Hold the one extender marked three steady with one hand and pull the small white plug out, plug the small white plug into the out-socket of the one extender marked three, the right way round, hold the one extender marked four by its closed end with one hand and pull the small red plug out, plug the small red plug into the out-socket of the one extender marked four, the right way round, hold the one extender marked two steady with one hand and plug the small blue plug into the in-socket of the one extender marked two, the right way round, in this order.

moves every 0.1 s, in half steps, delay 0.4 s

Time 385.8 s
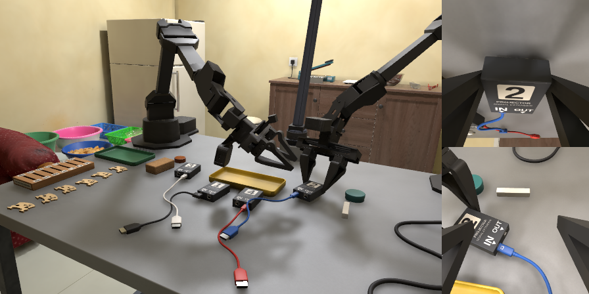C516 R543559426579556477470503405066 L557579442459583463564498423044

hold
hold
hold
hold
L492492502500502502522
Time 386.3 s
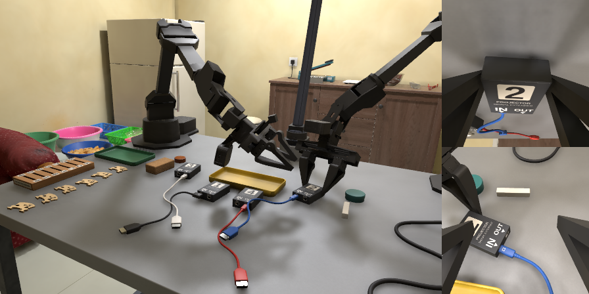C516 R543559426579556477470503405066 L557580442459583463564497423044

L490484502
L488454502501502506500
L484420503500500510500
L484374501500498512500
L485346499
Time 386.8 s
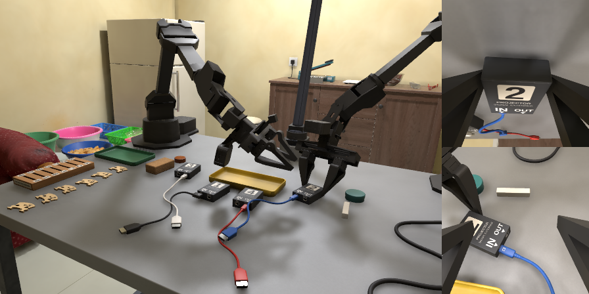C516 R543559426579556477470503405066 L557580442459583463564497423051

L492354500
L496378499502496510500
L496418499
L494446499
L492464502502500508500
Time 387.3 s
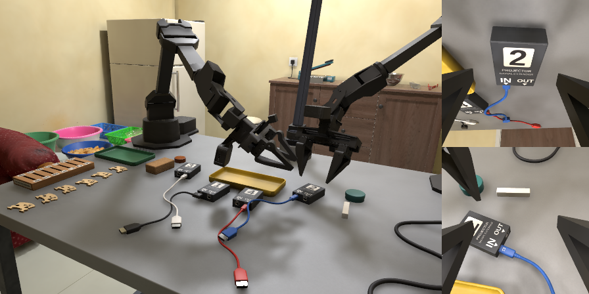C516 R543559426579556477470503405066 L556569442458583462563496422066

hold
hold
hold
hold
hold
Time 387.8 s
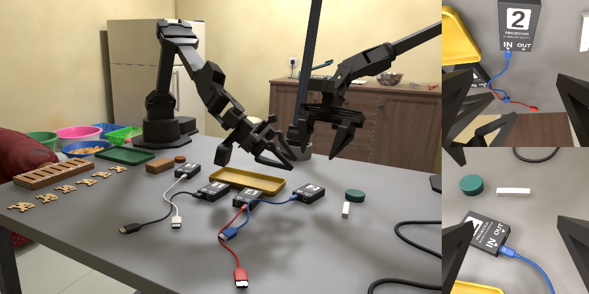C516 R543559426579556477470503405066 L557557441458582462564497423066

hold
hold
hold
hold
hold
